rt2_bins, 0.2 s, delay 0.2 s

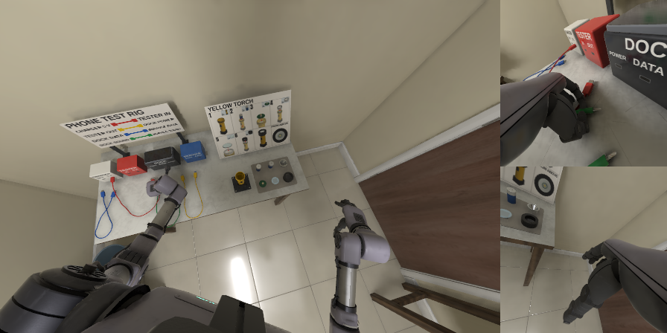R 383 -325 132, 0 0 -100, 100 0 0, 96, tips 15 -12 123, 26 105 124, 5 106 125, -16 106 122, -40 102 103. L 293 540 -3, 17 10 -98, 39 -92 -3, 0, tips 14 -38 107, 21 -54 109, 5 -45 63, -12 -43 56, -28 -39 51. Base. Head 17 69. Camera 214 17 876, 35 11 -93, 30 -96 0

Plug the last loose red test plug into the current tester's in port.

0 128 128 128 128 128 128 0 128 128 128 128 128 128 128 128 128 128 128 128 128 128 128 126 129 139 128 128 133 255 127 133 132 128 124 132 128 128 128 128 128 128 128 128 128 128 128 128 128 128
